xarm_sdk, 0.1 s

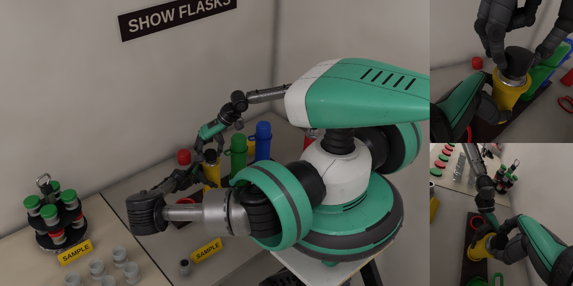R 498 15 214, 0 0 -100, 49 87 0, 34, tips 15 21 124, 24 69 125, 6 71 125, -10 41 58, -21 40 52. L 499 15 95, -24 -68 -69, -94 33 1, 52, tips 15 -12 124, 24 -78 125, 6 -80 125, -10 -43 56, -22 -42 51. Base. Camera -445 666 1116, 65 -47 -60, -60 -80 -3
right.set_servo_cartesian([498.0, 15.4, 213.9, 179.9, -0.2, 150.6])
right.set_gripper_position(301)
right.move_thumb(15.1, 21.3, 124.3)
right.move_index(24.0, 69.4, 125.4)
right.move_middle(6.4, 71.3, 125.1)
right.move_ring(-9.9, 40.6, 57.6)
right.move_little(-21.2, 39.9, 52.3)
left.set_servo_cartesian([499.2, 14.7, 95.3, 179.5, -46.0, -109.0])
left.set_gripper_position(460)
left.move_thumb(15.4, -12.1, 124.3)
left.move_index(24.0, -78.3, 125.3)
left.move_middle(6.2, -79.7, 125.1)
left.move_ring(-10.0, -43.0, 55.8)
left.move_little(-21.7, -41.6, 51.0)
base.move(0.0, 0.0, 0.0)

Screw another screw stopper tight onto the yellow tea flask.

right.set_servo_cartesian([498.3, 15.4, 213.5, 179.9, -0.2, 128.1])
right.set_gripper_position(173)
right.move_thumb(16.9, 43.1, 119.0)
right.move_index(22.8, 58.6, 123.1)
right.move_middle(6.0, 60.5, 122.0)
right.move_ring(-10.4, 41.0, 57.3)
right.move_little(-20.8, 40.1, 52.0)
left.set_servo_cartesian([498.6, 15.8, 95.0, 179.6, -46.0, -109.0])
left.set_gripper_position(330)
left.move_thumb(16.9, -47.0, 115.7)
left.move_index(21.9, -58.1, 121.4)
left.move_middle(5.5, -61.2, 120.2)
left.move_ring(-10.1, -43.3, 55.6)
left.move_little(-21.1, -40.8, 51.9)
